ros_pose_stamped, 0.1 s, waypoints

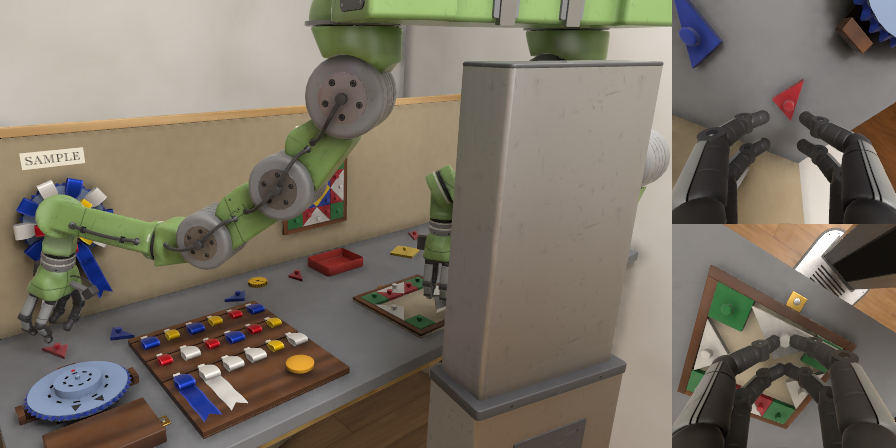R 292 -126 918, 0 0 -100, -69 73 0, 8, tips 18 -11 146, 18 13 146, -18 6 145, -18 -5 145. L 489 670 913, 21 22 -95, -74 67 0, 32, tips 18 24 147, 18 -24 146, -18 -24 147, -18 24 146. Base. Camera -634 553 1452, 86 -40 -31, -41 -91 0
right_pose: {position: {x: 0.2916, y: -0.1264, z: 0.9181}, orientation: {x: -0.369, y: 0.929, z: 0.000, w: 0.001}}
right_gripper: {position: 0.0081}
right_thumb: {thumb_x: 0.0184, thumb_y: -0.0106, thumb_z: 0.1462}
right_index: {index_x: 0.0184, index_y: 0.0135, index_z: 0.1461}
right_middle: {middle_x: -0.0184, middle_y: 0.0056, middle_z: 0.1454}
right_ring: {ring_x: -0.0184, ring_y: -0.0054, ring_z: 0.1452}
left_pose: {position: {x: 0.4889, y: 0.6697, z: 0.9133}, orientation: {x: -0.399, y: 0.904, z: 0.059, w: 0.141}}
left_gripper: {position: 0.0323}
left_thumb: {thumb_x: 0.0182, thumb_y: 0.0242, thumb_z: 0.1468}
left_index: {index_x: 0.0184, index_y: -0.0242, index_z: 0.1463}
left_middle: {middle_x: -0.0184, middle_y: -0.0240, middle_z: 0.1468}
left_ring: {ring_x: -0.0184, ring_y: 0.0240, ring_z: 0.1463}
base: {forward: 0.0000, left: 0.0000, turn_left: 0.000}

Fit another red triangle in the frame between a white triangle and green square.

right_pose: {position: {x: 0.2915, y: -0.1275, z: 0.9179}, orientation: {x: -0.369, y: 0.929, z: 0.000, w: 0.001}}
right_gripper: {position: 0.0000}
right_thumb: {thumb_x: 0.0184, thumb_y: -0.0001, thumb_z: 0.1416}
right_index: {index_x: 0.0184, index_y: -0.0024, index_z: 0.1395}
right_middle: {middle_x: -0.0184, middle_y: -0.0078, middle_z: 0.1388}
right_ring: {ring_x: -0.0184, ring_y: 0.0074, ring_z: 0.1388}
left_pose: {position: {x: 0.4875, y: 0.6768, z: 0.9129}, orientation: {x: -0.401, y: 0.903, z: 0.064, w: 0.142}}
left_gripper: {position: 0.0335}
left_thumb: {thumb_x: 0.0182, thumb_y: 0.0243, thumb_z: 0.1469}
left_index: {index_x: 0.0184, index_y: -0.0241, index_z: 0.1463}
left_middle: {middle_x: -0.0184, middle_y: -0.0236, middle_z: 0.1467}
left_ring: {ring_x: -0.0184, ring_y: 0.0246, ring_z: 0.1464}
base: {forward: 0.0001, left: 0.0004, turn_left: 0.000}
